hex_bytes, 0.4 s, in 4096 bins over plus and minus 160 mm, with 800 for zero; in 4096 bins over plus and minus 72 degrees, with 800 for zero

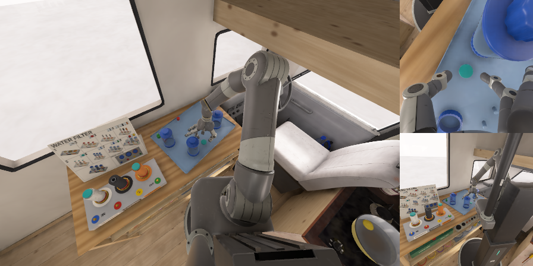R 31 822 495, -6 98 -20, -96 0 30, 64, tips 0 -45 176, 30 125 157, 0 42 178, -30 124 157. Base. Camera 897, 0 84 55, 100 0 0

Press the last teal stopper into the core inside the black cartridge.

7EA7FB89A800800800A528008457FF8008008008007BB7FF800800800800800800
